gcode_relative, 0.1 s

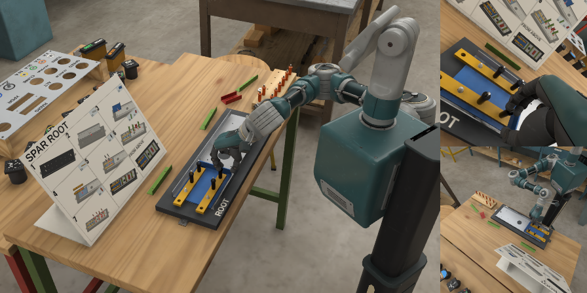R 383 172 84, -1 1 -100, 86 51 0, 25, tips 15 28 125, 23 68 127, 6 67 127, -10 40 66, -21 39 60. Base. Camera -437 768 1013, 63 -44 -64, -58 -82 0

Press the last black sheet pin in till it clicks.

G91 G1 X4.5 Y4.6 Z6.1 A0.1 B-0.3 C0.0 S24.8
